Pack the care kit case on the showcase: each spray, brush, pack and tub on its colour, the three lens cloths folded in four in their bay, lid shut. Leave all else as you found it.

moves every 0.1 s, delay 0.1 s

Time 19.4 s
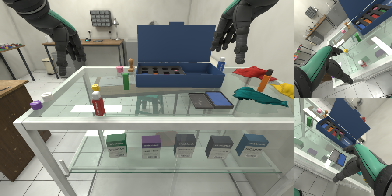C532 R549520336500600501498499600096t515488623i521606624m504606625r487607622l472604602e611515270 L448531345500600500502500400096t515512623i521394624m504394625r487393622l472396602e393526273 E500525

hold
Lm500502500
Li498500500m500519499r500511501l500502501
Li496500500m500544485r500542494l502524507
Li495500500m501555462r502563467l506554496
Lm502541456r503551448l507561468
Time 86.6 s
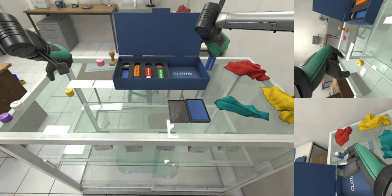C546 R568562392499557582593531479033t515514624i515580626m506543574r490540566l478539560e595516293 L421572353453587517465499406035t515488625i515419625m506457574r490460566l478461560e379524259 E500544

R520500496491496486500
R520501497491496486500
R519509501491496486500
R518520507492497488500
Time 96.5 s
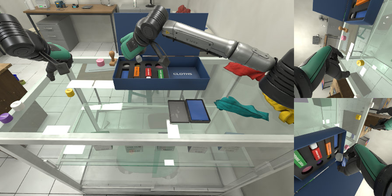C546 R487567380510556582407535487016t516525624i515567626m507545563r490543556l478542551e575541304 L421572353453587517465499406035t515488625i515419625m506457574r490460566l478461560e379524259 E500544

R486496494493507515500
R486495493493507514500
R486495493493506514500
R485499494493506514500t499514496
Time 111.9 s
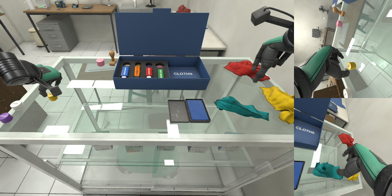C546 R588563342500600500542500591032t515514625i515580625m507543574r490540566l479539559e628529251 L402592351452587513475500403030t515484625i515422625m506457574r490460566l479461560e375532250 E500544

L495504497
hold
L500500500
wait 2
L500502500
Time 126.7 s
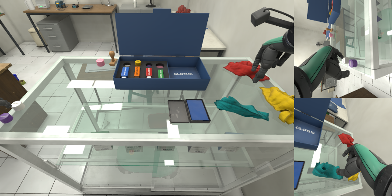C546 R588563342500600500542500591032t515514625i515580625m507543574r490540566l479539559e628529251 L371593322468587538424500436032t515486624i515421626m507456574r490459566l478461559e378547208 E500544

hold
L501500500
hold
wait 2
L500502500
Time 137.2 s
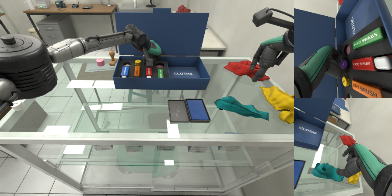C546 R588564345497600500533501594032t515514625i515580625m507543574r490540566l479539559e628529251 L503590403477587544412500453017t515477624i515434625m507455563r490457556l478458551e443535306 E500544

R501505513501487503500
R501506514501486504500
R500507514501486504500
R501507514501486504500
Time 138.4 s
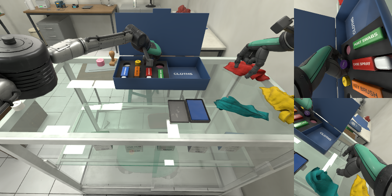C546 R588570357487599498486500599032t515514625i515580625m507543574r490540566l479539559e627529255 L503591403477587544412500453017t515477624i515434625m507455563r490457556l478458551e443535306 E500544

Li501509498
R500500501
hold
hold
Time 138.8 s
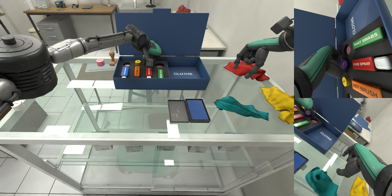C546 R588570357487599498485500599032t515514625i515580625m507543574r490540566l479539559e627529255 L503591403477587544412500453017t515477624i515434625m507455563r490457556l478458551e443535306 E500544

hold
hold
hold
R500501501
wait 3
L499501501
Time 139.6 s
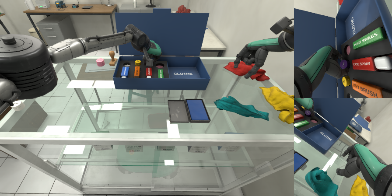C546 R588570358487599498486500599032t515514625i515580625m507543574r490540566l479539559e627529255 L503591403477587544412500453017t515477624i515434625m507455563r490457556l478458551e443535306 E500544

L499500501t500489498i501508499
L499498501i501507499
R500500501 L499496500
L499495500t501490498
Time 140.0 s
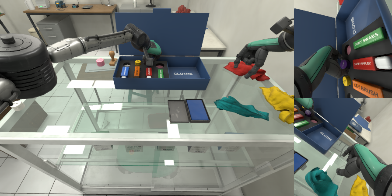C546 R588570358487599498486500599032t515514625i515580625m507543574r490540566l479539559e627529255 L503590403477587544412500453017t515476624i515433626m507455563r490457556l478458551e442535305 E500544

L500494500i501509498
L500494499
L501494498
L501496496t501491498
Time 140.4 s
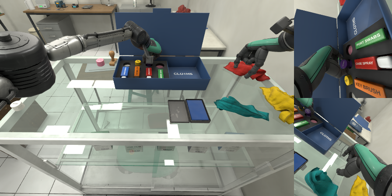C546 R588570358487599498486500599032t515514625i515580625m507543574r490540566l479539559e627529255 L503588403477587544412500453016t515476624i515433626m507455563r490457556l478458551e442534305 E500544

L502498495
L502500495
L503500495
L502500495
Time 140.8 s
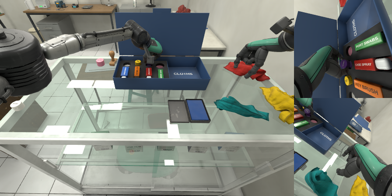C546 R588570358487599498486500599032t515514625i515580625m507543574r490540566l479539559e627529255 L504587400477587544412500453017t515476624i515433626m507455563r490457556l478458551e441533305 E500544

L502500495
L502501496
L501502497
L500503499
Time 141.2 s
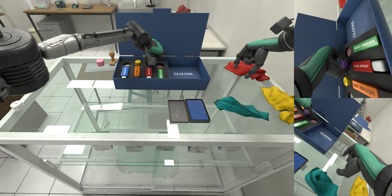C546 R588570358487599498486500599032t515514625i515580625m507543574r490540566l479539559e627529255 L505588399477587544412500453016t515476624i515433626m507455563r490457556l478458551e440532305 E500544

L499503502
L498503503
L498503504e503500500
L498503504
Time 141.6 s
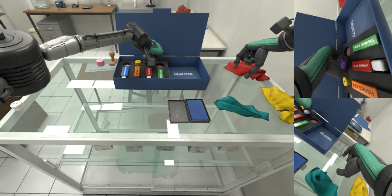C546 R588570358487599498486500599032t515514625i515580625m507543574r490540566l479539559e627529255 L504589400477587544412500453016t515476624i515433626m507455563r490457556l478458551e441533305 E500544

L499502503
hold
L500501500
hold
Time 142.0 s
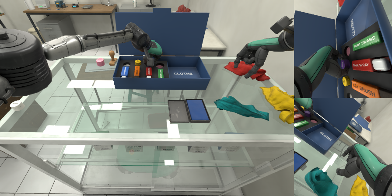C546 R588570358487599498486500599032t515514625i515580625m507543574r490540566l479539559e627529255 L504589401477587544412500453016t515476624i515433626m507455563r490457556l478458551e441533305 E500544

hold
hold
L500499500
L500498500
L499498500501500500500
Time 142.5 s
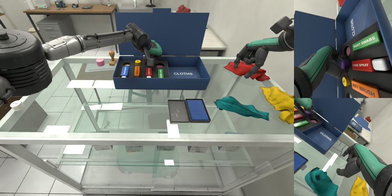C546 R588570358487599498486500599032t515514625i515580625m507543574r490540566l479539559e627529255 L504589401477587544412500453016t515476624i515433626m507455563r490457556l478458551e441533305 E500544

L499498500502500501500
L499499501502500501500
L499499501502500501500
hold
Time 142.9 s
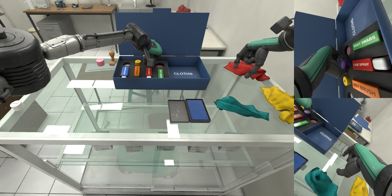C546 R588570358487599498486500599032t515514625i515580625m507543574r490540566l479539559e627529255 L503589401476586546412500453016t515476624i515433626m507455563r490457556l478458551e441533305 E500544

L499499500502500501500
hold
L499500501502500501500t500492498i502509498
L499500501
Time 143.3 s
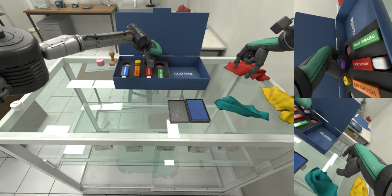C546 R588570358487599498486500599032t515514625i515580625m507543574r490540566l479539559e627529255 L503589401475584548412500453016t515476624i515433626m507455563r490457556l478458551e440532305 E500544

L499500500501500501500
L499501500501500500500
L499502500501500500500
L499504500
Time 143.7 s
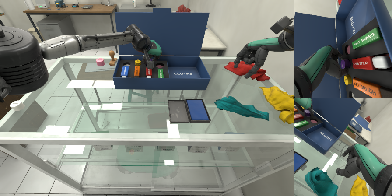C546 R588570358487599498486500599032t515514625i515580625m507543574r490540566l479539559e627529255 L503589402474583549412500453017t515476624i516433626m507455563r490457556l478458551e440532305 E500544

L500504500
L500504500
L500503500
hold
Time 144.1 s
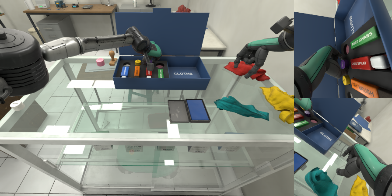C546 R588570358487599498486500599032t515514625i515580625m507543574r490540566l479539559e627529255 L503591402474583550412501453017t515476624i515433626m507455563r490457556l478458551e440533305 E500544

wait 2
Lt500496499i500504499
Lt500499500i500499500
Lt500501500
Lt500501500i500498500
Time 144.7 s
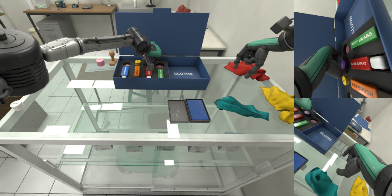C546 R588570358487599498486500599032t515514625i515580625m507543574r490540566l479539559e627529255 L503591402474583550412501453018t514477624i515433626m507455563r490457556l478458551e440533305 E500544

Lt500502500i500497500
Lt500503500i500496500
Lt500505500i500495500
Li501494500
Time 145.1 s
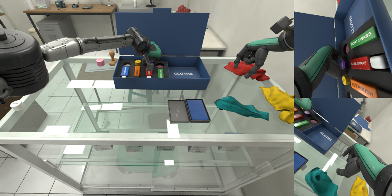C546 R588570358487599498486500599032t515514625i515580625m507543574r490540566l479539559e627529255 L503591402474583550412501453022t514480624i515430625m507455563r490457556l478458551e440533305 E500544

hold
Lt501501500i501495501
Lt500499500
Lt500497500i500496501
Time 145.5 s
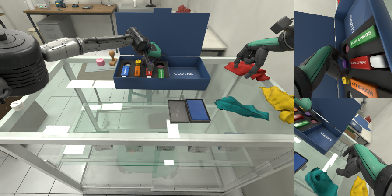C546 R588570358487599498486500599032t515514625i515580625m507543574r490540566l479539559e627529255 L502591402474583550412501453025t515481624i516427625m507455563r490457556l478458551e440533305 E500544

Li500496501
hold
hold
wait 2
L500502501
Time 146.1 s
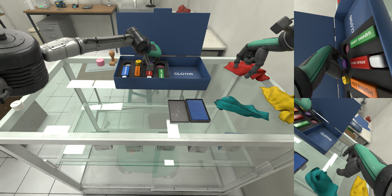C546 R588570358487599498486500599032t515514625i515580625m507543574r490540566l479539559e627529255 L503591402474583550412501453024t515480624i516427626m507455563r490457556l478458551e440533305 E500544

L500501501
L500498500
L500494499
L500488499m500500501r500500501l500500501
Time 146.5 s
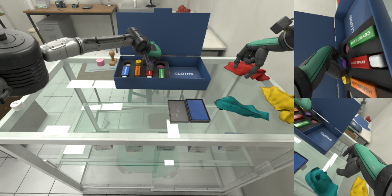C546 R588570358487599498486500599032t515514625i515580625m507543574r490540566l479539559e627529255 L503590402474583549412500453025t515480624i516424626m507455563r490457556l478458551e440533305 E500544

L500484498i499501499m500501505r500500503l500502504
L500485497t500501500m500501506r500501503l500501503
L500489498m499500506r500502507l501502505
L500494499t500501501i500501500m499500506l500500503
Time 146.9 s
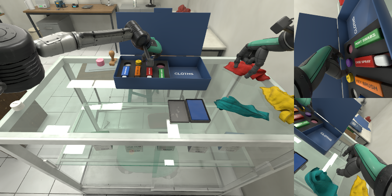C546 R588570358487599498486500599032t515514625i515580625m507543574r490540566l479539559e627529255 L503585401474583550412501453024t515480624i515425625m507456568r490458559l478460554e438530305 E500544

Lm500500505r500500504l500500503
Lm500501503r500500502l500500502
Lm500500502r500500502
Lt501502500i500498500
